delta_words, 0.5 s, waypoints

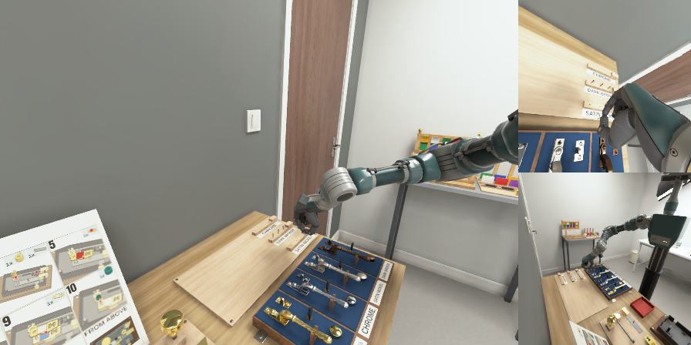R 149 405 651, 4 100 3, -50 0 87, 0, tips 17 37 106, 19 52 108, 6 44 68, -10 41 61, -22 40 55. Base. Camera 484, 0 30 95, 100 -1 0

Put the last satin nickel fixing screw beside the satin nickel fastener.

R left 4 down 12 near 63 cw 16 tipright 1 open 1t500503499i500498499m500500500r500500500l500500500
